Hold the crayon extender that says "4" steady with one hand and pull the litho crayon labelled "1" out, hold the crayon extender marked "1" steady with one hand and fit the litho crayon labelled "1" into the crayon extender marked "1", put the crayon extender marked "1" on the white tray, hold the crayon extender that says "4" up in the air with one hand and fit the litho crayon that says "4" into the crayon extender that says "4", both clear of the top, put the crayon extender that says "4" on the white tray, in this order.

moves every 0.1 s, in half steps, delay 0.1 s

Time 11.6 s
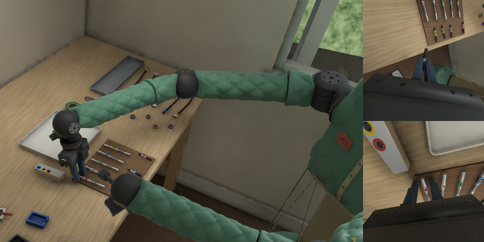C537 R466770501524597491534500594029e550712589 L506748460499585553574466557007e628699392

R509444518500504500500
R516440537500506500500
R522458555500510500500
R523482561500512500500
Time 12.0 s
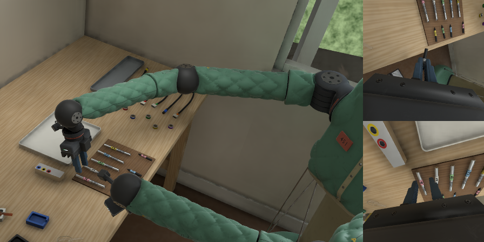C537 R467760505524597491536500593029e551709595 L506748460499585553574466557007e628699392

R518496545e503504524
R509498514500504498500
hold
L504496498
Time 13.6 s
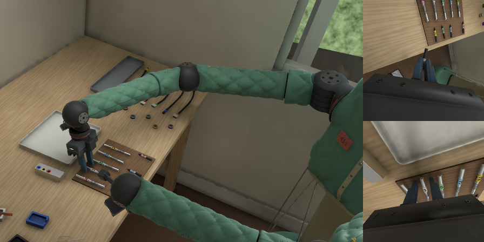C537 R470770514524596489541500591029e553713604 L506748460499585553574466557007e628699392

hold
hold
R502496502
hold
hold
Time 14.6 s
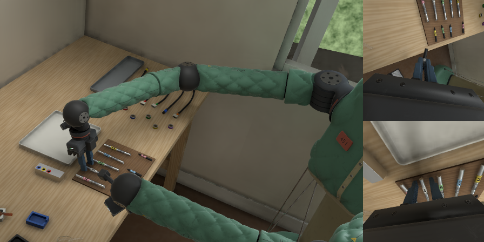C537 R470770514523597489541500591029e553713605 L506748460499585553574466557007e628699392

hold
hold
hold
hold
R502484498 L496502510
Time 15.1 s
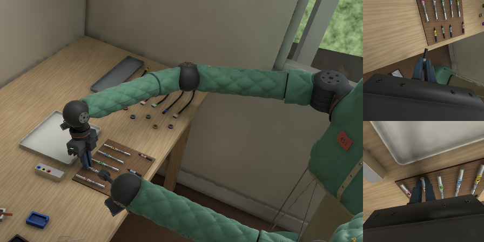C537 R470770514524597489541500591009e553713605 L506748460499585553574466557007e628699392

R502466496 L481512529498500500500
R509444484498512504500e495484488 L470514543
R517426465494530510500e496480502 L470506543
R524420443487546513500 L479498531
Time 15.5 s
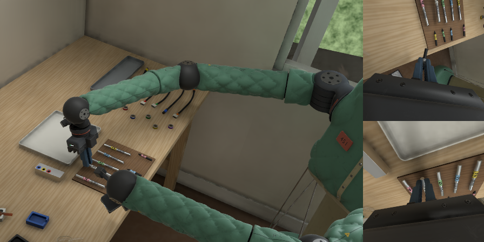C537 R470764513522597488544501590009e553711605 L502750465499585552574466557007e624700398

R529430427481556513500 L489494518
R527448431482554511500 L496496508
R520468453486538507500
R511482474492520504500
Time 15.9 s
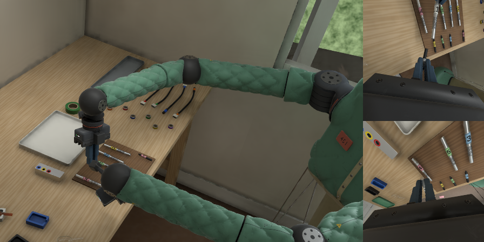C537 R475751500506596473572514568009e554709611 L498750469499585552574466558007e621700403

R506492490496508500500
hold
L504496500
hold
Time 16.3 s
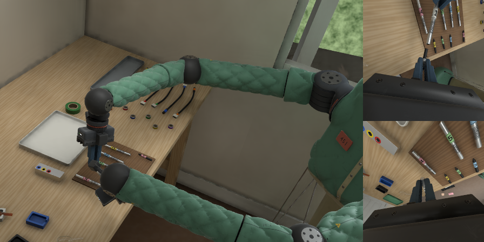C537 R476749497503595469578518560009e555710613 L498751470499585552574466558007e621700404

R502494498
hold
R502496500 L502496502
L500494506498502500500
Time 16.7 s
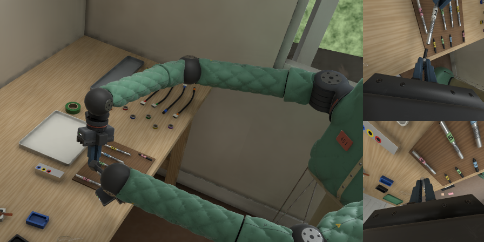C537 R476749497503595469578518560009e555710612 L498751470499585552574466558007e621700404

L498494508
L498494506
L500496506
L498496506
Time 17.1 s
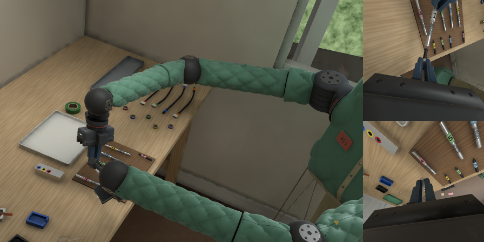C537 R476749497503595469578518560009e555710612 L497750471499586551575466557007e620700406

L498496508
L496498510
L498496508500500500500
hold
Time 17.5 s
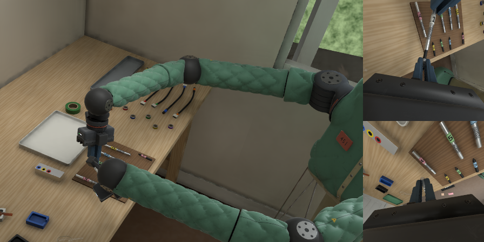C537 R476749497503595469578518560009e555710612 L496750473499586551575466557007e619700408

hold
hold
L500496504
L496496510
L489496518
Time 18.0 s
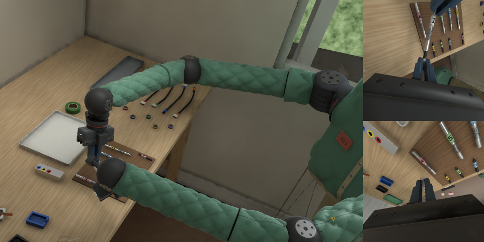C537 R476749497503595469578518560009e555710612 L495750473500586551575466557007e618700409

L487496523
L489496522
L491496520
L495496516
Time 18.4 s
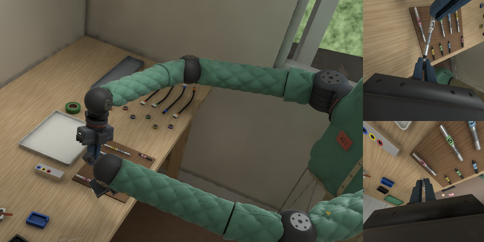C537 R476749498502595470578518560009e555709613 L493750476500586551575466557007e616699414

hold
L504496502
L508496496e489504522
L510498492
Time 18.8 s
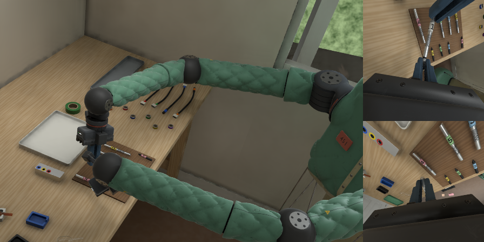C537 R476749497502595470578518560009e555709613 L493750477500586551575466557007e616699414

L510496490
hold
L506496496
hold
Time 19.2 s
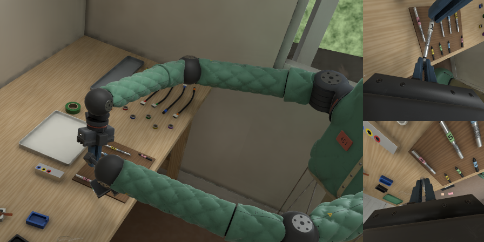C537 R477749496503595469578518560009e555710612 L493750476499586551575466557007e617699412

hold
hold
L504496496500500500523
hold
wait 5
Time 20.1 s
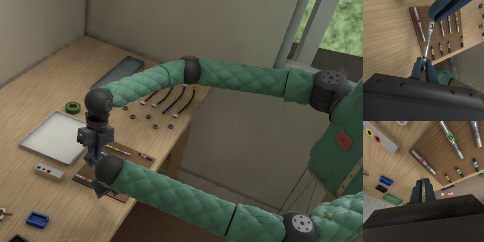C537 R477749497503595469578518560009e555710612 L494750476499586551574466557023e617699412

L504496498
L506490492
L509476478
R500496506 L513466475498506502500
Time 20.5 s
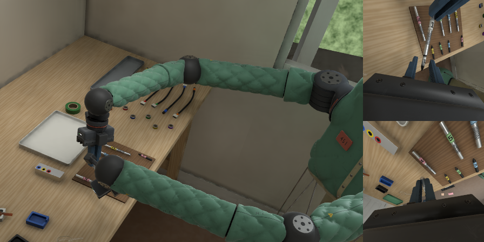C537 R476749497503595469578518560009e555710612 L494750475500586551574466557030e617699411

R493498516502504500500 L517466483498514508500
R476500541502510498500 L522476509493530516500
R455504572502518494500e500500502 L523490535489546524500
R438508595502522492500e502496506 L524500557487558527500e480496539
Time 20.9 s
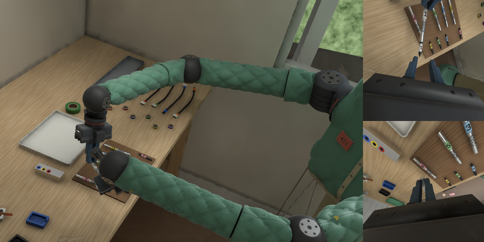C537 R473749502502595470581516557009e555710614 L497744473500587549584474547030e619696407

R431510607502524492500e500496504 L523504563485564529500
R431510607504524492500 L523502561485568529500
R434508605504526494500 L525502561487568525500
R431508607506526494500 L525502561487568525500
